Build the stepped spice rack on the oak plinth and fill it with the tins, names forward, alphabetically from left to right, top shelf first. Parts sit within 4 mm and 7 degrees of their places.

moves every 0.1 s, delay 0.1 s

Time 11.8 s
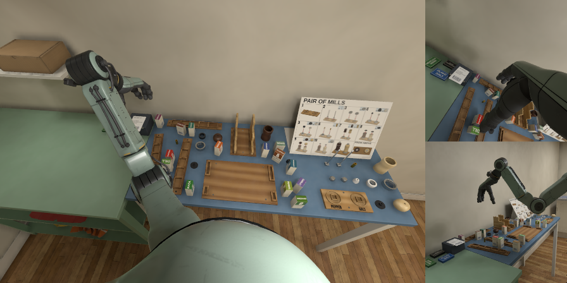C550 R416617383500600500511500599115t519487648i527625649m505626650r484626645e452625309 E507551

hold
hold
hold
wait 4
Ri501500500m501500500r500482501
Ri503500500m502500500r500449490
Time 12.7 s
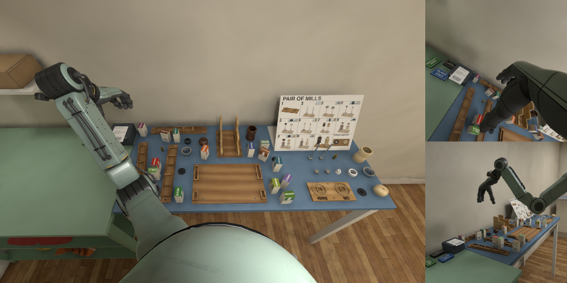C550 R409617379500600500507500600115t519487648i527625649m505626650r484626645e449625307 E505550

Rm503500500r502427457
Rr503444438
Rr503476448
Rr501497475
Rr500501492
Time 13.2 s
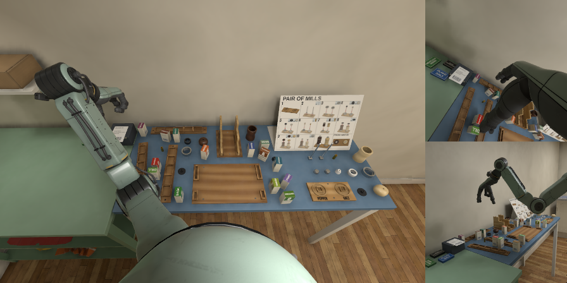C550 R409617379500600500507500600115t519487647i530625649m508626650r487548584e449625307 E505550

R501500500t500501500i500496501m500499500
R507500502500497498500t500504501i500493501m500496500
R515500506500492496500t500507501i501490501m500492500
R523503509501488494500t500510501i501490500m500490500
R530507510501486492500t500511500i500490499m500489500
